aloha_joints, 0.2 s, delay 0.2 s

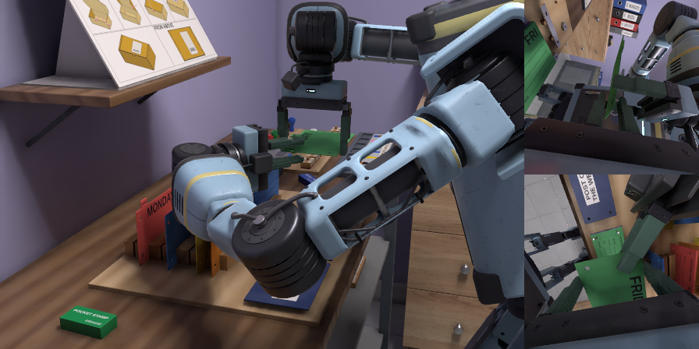R joints 110 13 -81 115 95 -98 13, 338 6 1056, 0 0 -100, 100 -2 0, 104. L joints 69 31 -60 91 146 -82 7, 365 27 1050, -65 -76 0, 0 1 100, 22. Torso joints 468. Base. Camera 73 1080 1357, 31 -90 -31, -95 -32 0
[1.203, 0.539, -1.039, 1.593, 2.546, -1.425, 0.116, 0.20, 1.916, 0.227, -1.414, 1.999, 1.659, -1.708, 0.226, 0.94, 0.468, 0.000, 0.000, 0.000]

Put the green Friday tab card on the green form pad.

[1.216, 0.562, -1.017, 1.538, 2.558, -1.503, 0.097, 0.20, 1.909, 0.228, -1.421, 2.001, 1.650, -1.704, 0.226, 0.86, 0.468, 0.000, 0.000, 0.000]
